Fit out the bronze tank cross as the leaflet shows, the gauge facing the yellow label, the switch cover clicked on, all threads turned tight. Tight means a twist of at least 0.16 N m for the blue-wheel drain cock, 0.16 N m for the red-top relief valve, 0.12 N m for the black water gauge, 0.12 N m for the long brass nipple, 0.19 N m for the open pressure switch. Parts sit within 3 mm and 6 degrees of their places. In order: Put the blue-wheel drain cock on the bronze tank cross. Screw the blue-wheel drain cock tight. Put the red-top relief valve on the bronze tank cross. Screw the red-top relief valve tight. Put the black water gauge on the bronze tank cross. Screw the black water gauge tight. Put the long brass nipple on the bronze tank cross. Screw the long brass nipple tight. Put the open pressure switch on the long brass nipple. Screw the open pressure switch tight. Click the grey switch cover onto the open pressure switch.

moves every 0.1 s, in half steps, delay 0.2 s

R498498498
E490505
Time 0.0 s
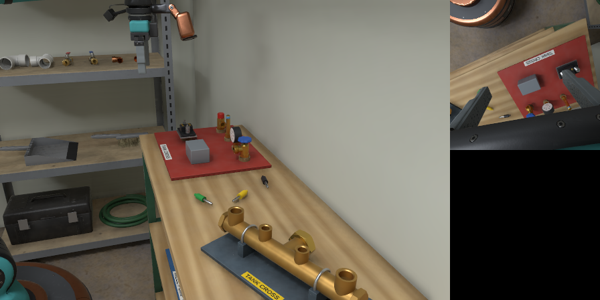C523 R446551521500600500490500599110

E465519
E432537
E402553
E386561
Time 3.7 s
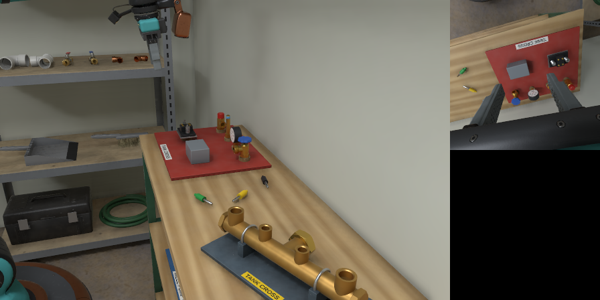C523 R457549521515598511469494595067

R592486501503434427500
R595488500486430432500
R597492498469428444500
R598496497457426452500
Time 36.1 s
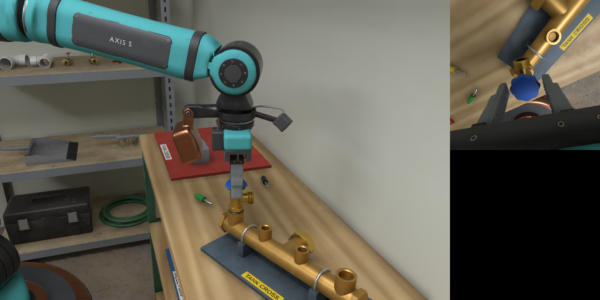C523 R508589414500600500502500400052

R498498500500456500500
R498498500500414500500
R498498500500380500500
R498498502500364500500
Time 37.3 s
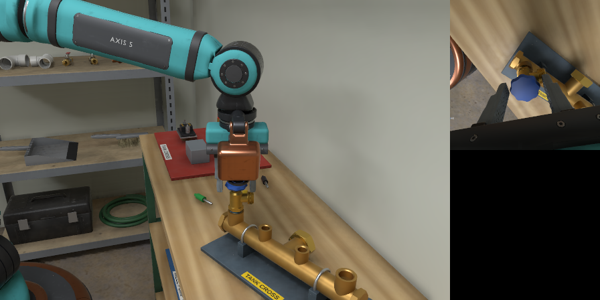C523 R508589414500600500600500510052

R497498501500358500500
R497498501500358500500
R499498501501360499500
R498498501502360499500
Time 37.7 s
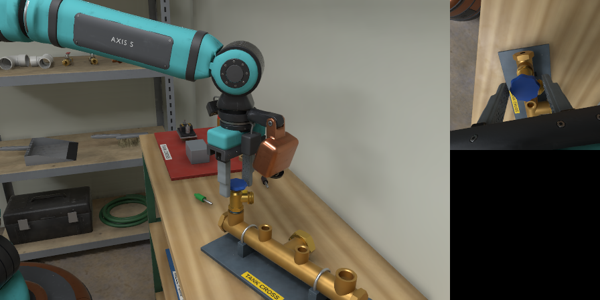C523 R508589414499600500555500583052

R498498501502360499500
R498496500500358498500
R498496500500358498500
R498496502500358500500
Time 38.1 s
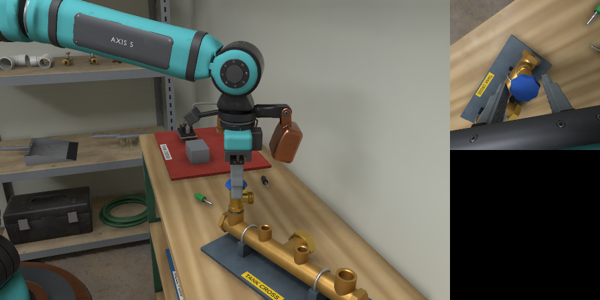C523 R508589414500600500480500598052

R497498501500358500500
R499498502500366500500
R499498501500402500500
hold
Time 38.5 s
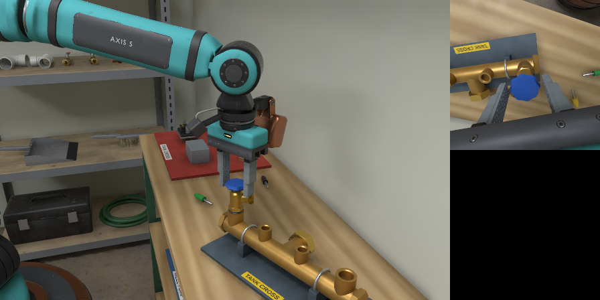C523 R508589414500600500422500562052

hold
hold
hold
hold
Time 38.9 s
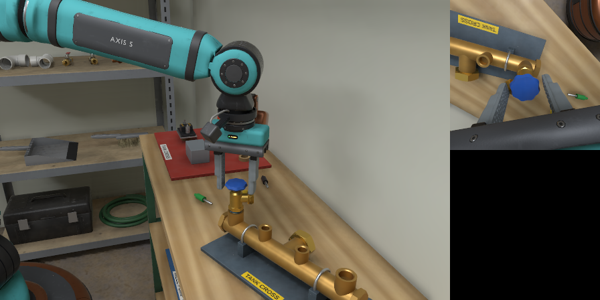C523 R508589414500600500406500533052

R498498501500500500476
hold
hold
hold
R498498501500524500500
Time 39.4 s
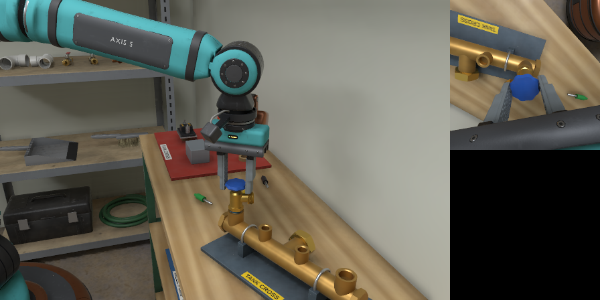C523 R508589414500600500406500533040

R498498501500566500500
R498498501500606500500
R498498501500630500500
R497498500500638500500
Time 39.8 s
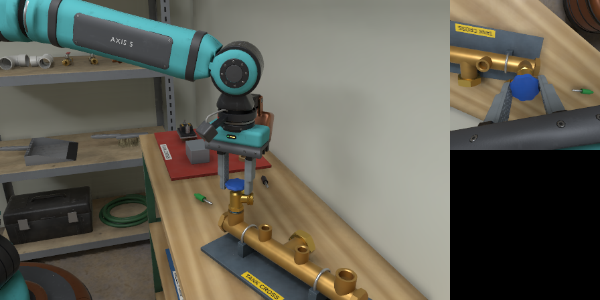C523 R508589414500600500414500551040

R497498500500640500500
R497498501500640500500
R497498501500640500500
R498498502500642500500
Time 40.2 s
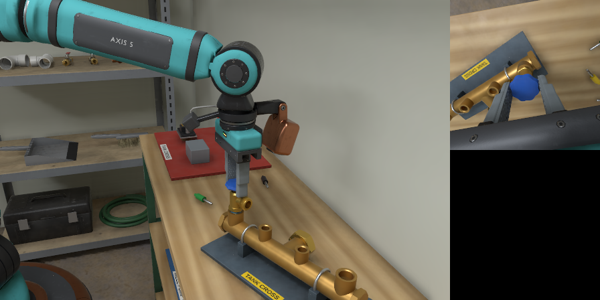C523 R508589414500600500482500598040

R498498502500642500500
R496498501500642500500
R496498502500642500500
R498498501500642500500
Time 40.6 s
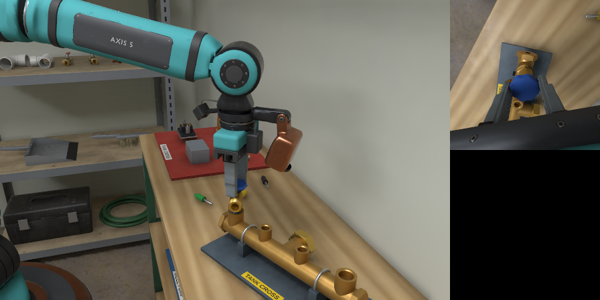C523 R508589414500600500549500587040

R499498501500642500500
R497498501500640500500
R497498501500640500500
R498498502500640500500
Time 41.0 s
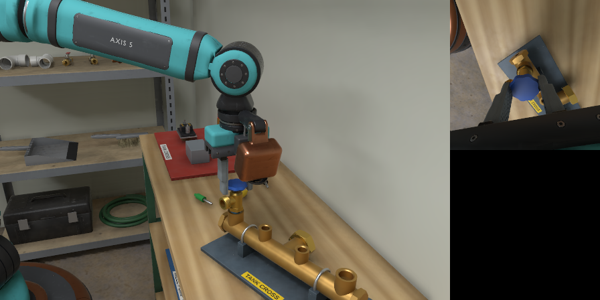C523 R508589414500600500597500526040

R498498502500642500500
R498498502500642500500
R498498501500642500500
R498498501500642500500
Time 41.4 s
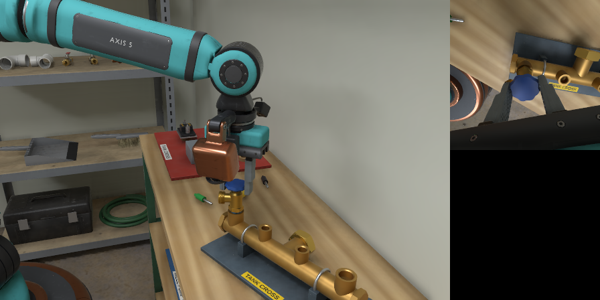C523 R508589414500600500581500442040

R499498501500642500500
R499498502500618500500
R499498502500576500500
hold
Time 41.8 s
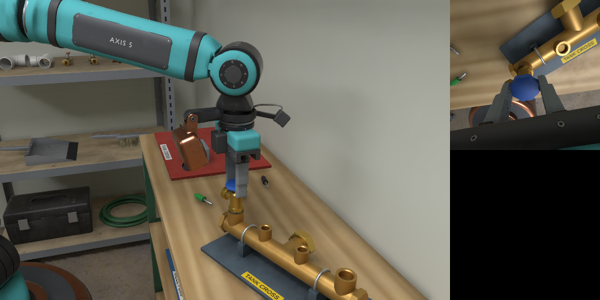C523 R508589414500600500525500403040

hold
hold
hold
R498498500500498500512
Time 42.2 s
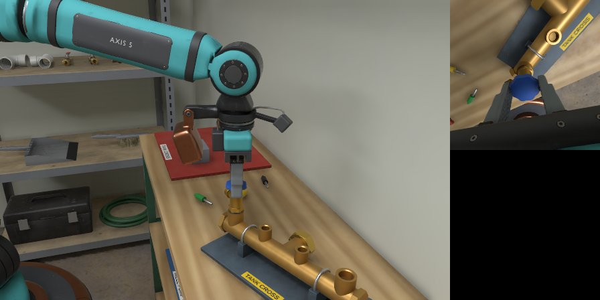C523 R508589414500600500502500400040

hold
hold
R498496502500500500500
R498496502500494500500
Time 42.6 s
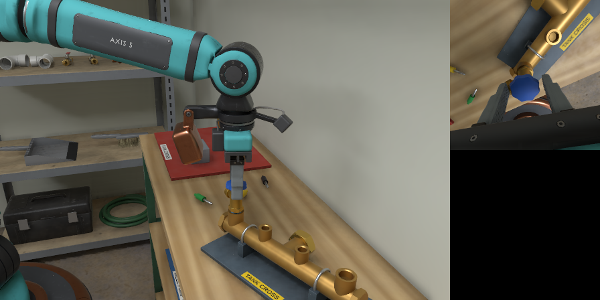C523 R508589414500600500502500400052

R498496502500456500500
R498498500500414500500
R498498500500380500500
R498498502500364500500
R497498501500360500500
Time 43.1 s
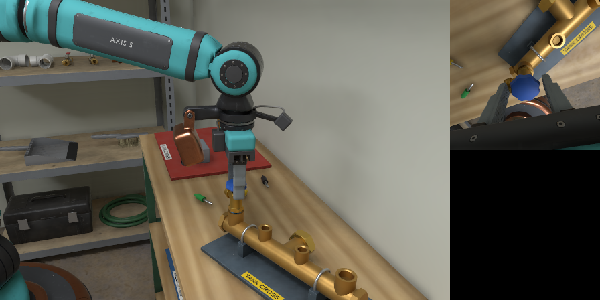C523 R508589414500600500529500404052

R497498501500358500500
R499496501500358500500
R498496501499358498500
R498496501499358498500
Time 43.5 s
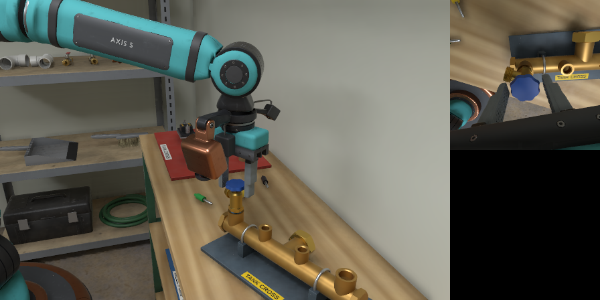C523 R508589414500600500583501444052

R496498501500360498500
R498498502500360500500
R498498502500360500500
R497498501500358500500
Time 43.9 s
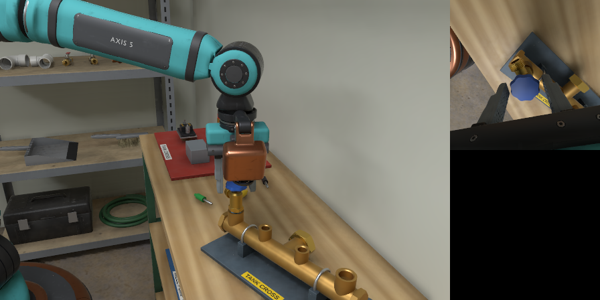C523 R508589414500600500596500529052

R497498501500358500500
R497496500501358499500
R498496501502360499500
R498496501500360500500
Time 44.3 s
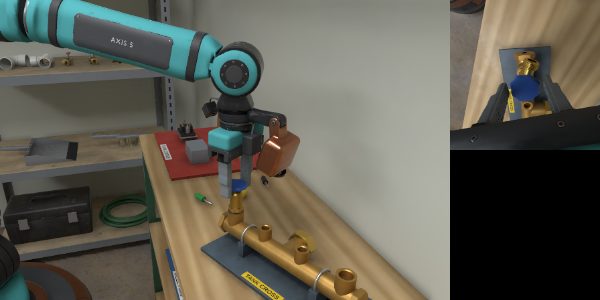C523 R508589414500600500555500583052

R498498500500360500500
R498498502500358500500
R498498502500358500500
R497498501500358500500
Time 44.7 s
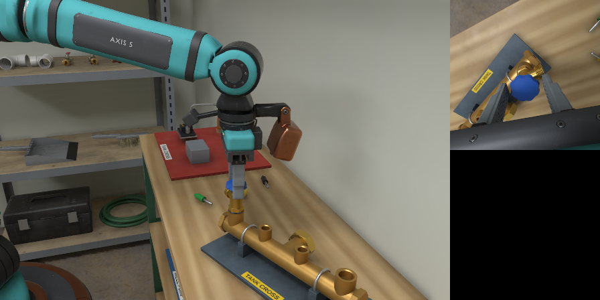C523 R508589414500600500480500598052

R497498501500366500500
R499498501500402500500
hold
hold
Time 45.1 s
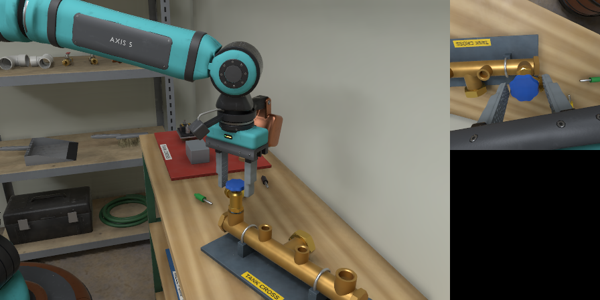C523 R508589414500600500412500547052

hold
hold
hold
R498498501500500500476
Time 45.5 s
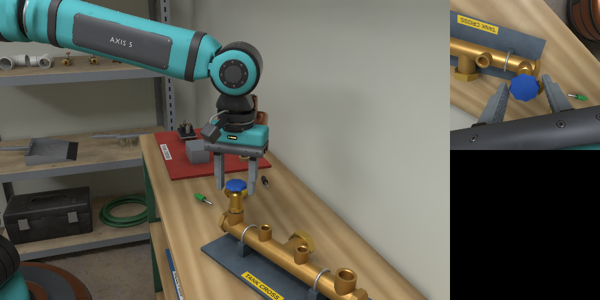C523 R508589414500600500406500533052

hold
hold
hold
R498498501500522500500
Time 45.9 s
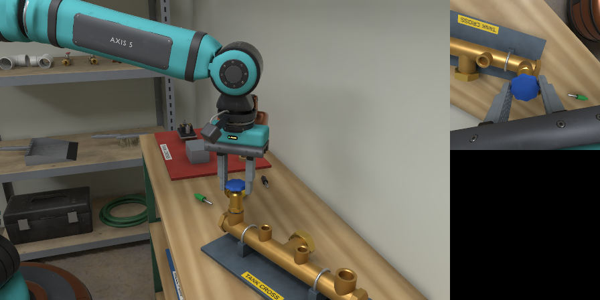C523 R508589414500600500406500533040

R498498501500562500500
R498498501500600500500
R497498499500622500500
R497498499500630500500
R497498500500632500500
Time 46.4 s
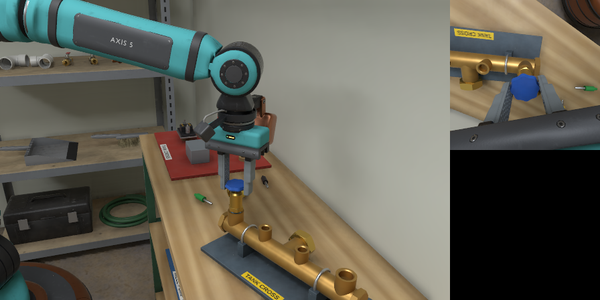C523 R508589414500600500417500556040

R497498500500632500500
R497498501500632500500
R496498501500632500500
R496498502500634500500
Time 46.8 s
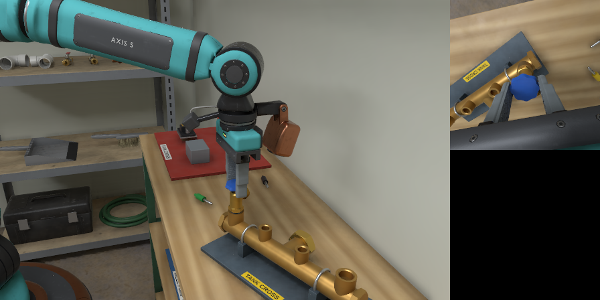C523 R508589414500600500476500597040

R496498501500634500500
R496498501500634500500
R496498502500632500500
R497498503500632500500
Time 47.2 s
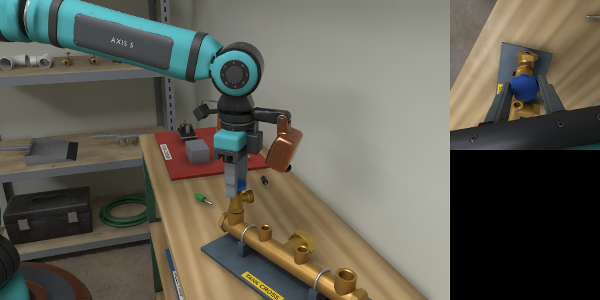C523 R508589414500600500556500583040

R496498502500632500500
R497498501500632500500
R497498501500634500500
R498498502500634500500
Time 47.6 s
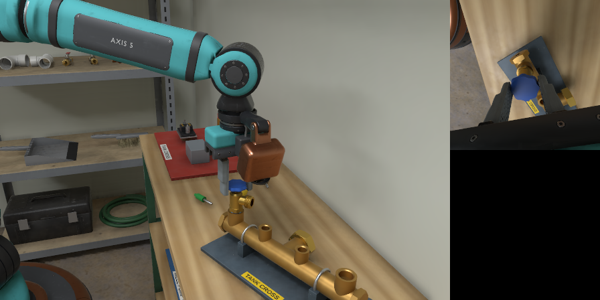C523 R508589414500600500595500532040

R498498502500634500500
R499498502500632500500
R498498501500626500500
R498498501500614500500
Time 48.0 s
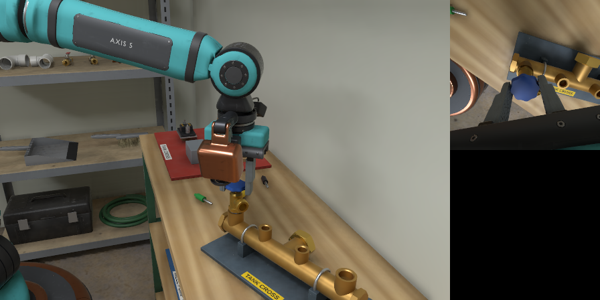C523 R508589414500600500591500459040

R499498501500600500500
R499498502500584500500
R497498501500570500500
R497498501500556500500
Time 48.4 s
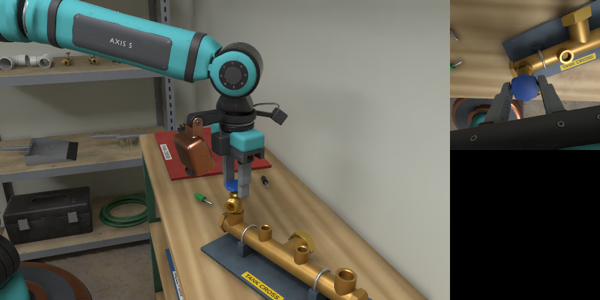C523 R508589414500600500547500412040

R498498501500546500500
R498498502500536500500
R498498502500526500500
hold
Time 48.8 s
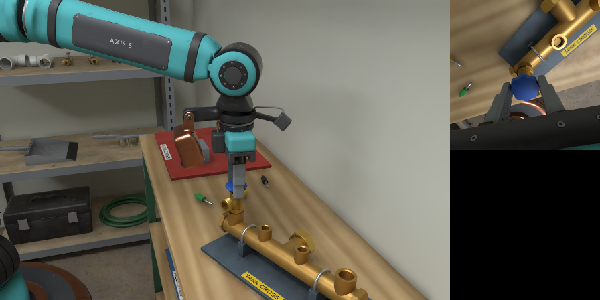C523 R508589414500600500514500401040

hold
hold
hold
R498496500500502500514
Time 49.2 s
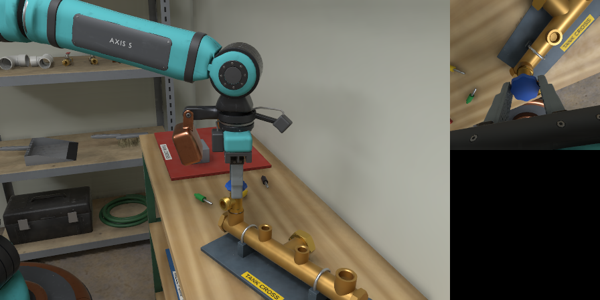C523 R508589414500600500503500400040

hold
hold
R498498502
R498496502
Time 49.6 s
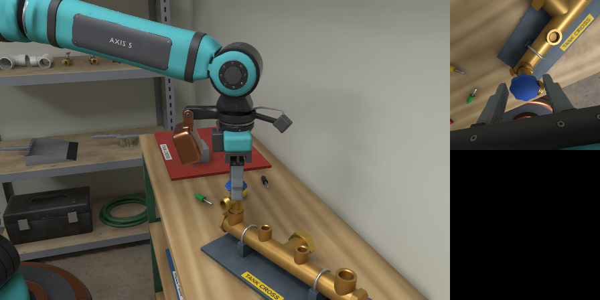C523 R508589414500600500503500400054

R498486502
R498472504500498500500
R497460524498488498500
R497456552498474494500
R498464586497452484500
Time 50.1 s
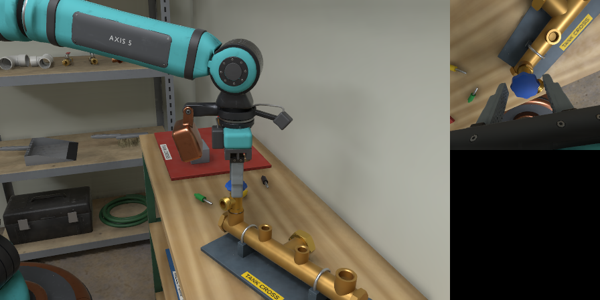C523 R508586414500600500504500400054

R499474612494436473500
R502486624489424462500
R505490625487420454500
R505492621485418448500
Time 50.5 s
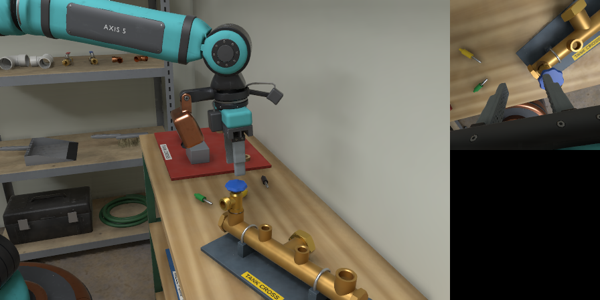C523 R508582427509600499529496404054

R506492616482418446500
R504490614479418447500
R502490614477418449500
R501492613473418454500
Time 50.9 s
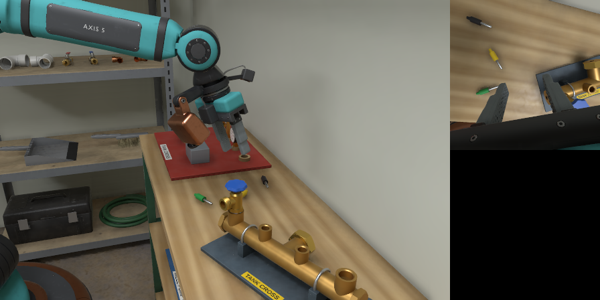C523 R509581447536593501564476427054

R499492612467418457500
R498494614463418465500
R496494614460416473500
R494496614457416479500
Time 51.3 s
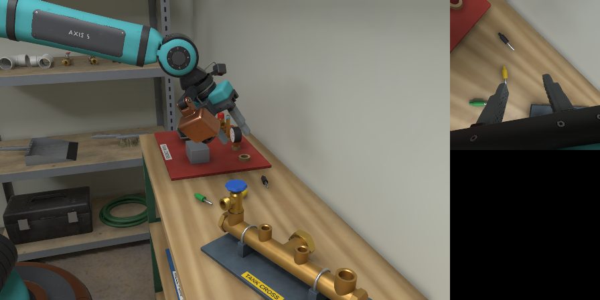C523 R510580465556582508579449467054

R493498611454416484500
R494500610452416485500
R493500610452418485500
R493498609451418482500
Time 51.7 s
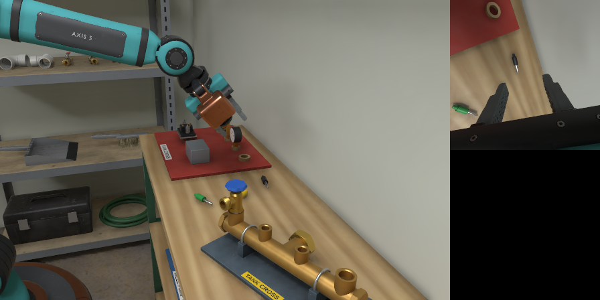C523 R509580483560578516576438518054

R491496609453418481500
R492496608452416480500
R491498609454416480500
R492500608454416478500
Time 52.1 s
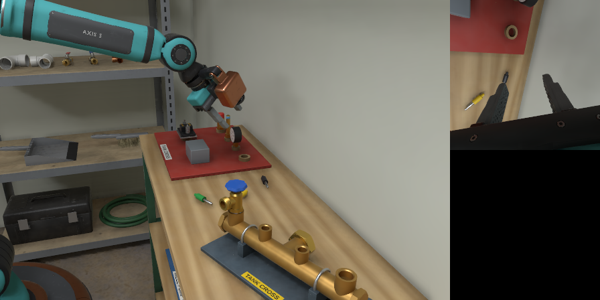C523 R508580500559578522551443565054

R493498609454418477500
R491498611454418478500
R490500611453418481500
R488500610452418487500
